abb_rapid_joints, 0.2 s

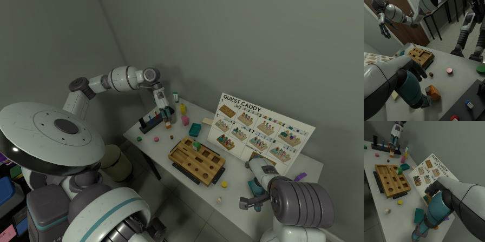R joints 38 69 40 126 98 -99 -1, 493 -453 1035, 0 1 -100, 83 56 0, 119, tips 21 -14 152, 30 130 154, 6 130 155. L joints 128 54 -86 108 125 -76 -62, 629 149 915, 0 0 -100, 40 92 0, 59, tips 21 -19 153, 34 -98 155, 9 -97 155. Torso joints 278. Camera 221 -454 1634, 45 50 -74, 63 -76 -13
T_ROB_R: MoveAbsJ [38.2,69.0,40.2,126.3,98.5,-98.8,-1.2], vmax, fine, tool0;
T_ROB_R: g_MoveTo 119.0;
T_ROB_R: Set_thumb [21.3,-13.6,151.9];
T_ROB_R: Set_index [29.9,129.6,153.6];
T_ROB_R: Set_middle [5.8,130.3,154.5];
T_ROB_L: MoveAbsJ [128.4,54.5,-86.2,108.2,125.0,-76.2,-62.0], vmax, fine, tool0;
T_ROB_L: g_MoveTo 58.6;
T_ROB_L: Set_thumb [21.5,-18.5,153.1];
T_ROB_L: Set_index [33.9,-97.6,154.9];
T_ROB_L: Set_middle [9.1,-97.4,154.5];
Set_torso [277.9];

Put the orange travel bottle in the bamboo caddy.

T_ROB_R: MoveAbsJ [38.2,69.1,40.1,126.3,98.5,-98.8,-1.1], vmax, fine, tool0;
T_ROB_R: Set_thumb [21.2,-13.5,151.9];
T_ROB_R: Set_index [30.0,129.5,153.6];
T_ROB_L: MoveAbsJ [128.4,54.6,-86.2,108.3,124.9,-76.2,-61.9], vmax, fine, tool0;
T_ROB_L: Set_thumb [21.5,-18.2,153.1];
T_ROB_L: Set_index [33.9,-97.8,154.9];
T_ROB_L: Set_middle [9.1,-97.5,154.5];
